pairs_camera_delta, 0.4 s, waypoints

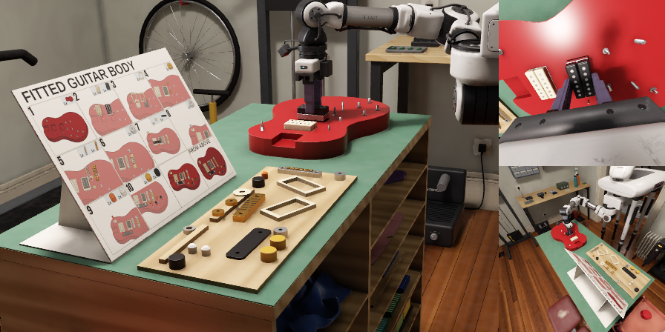R 158 -147 1575, 5 95 32, 45 -31 84, 37. Base. Camera 1335, -5 -94 -32

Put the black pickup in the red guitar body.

position x=+1 y=+5 z=+1 grip=-9 | base forward=+0 left=+0 turn_left=+0.0
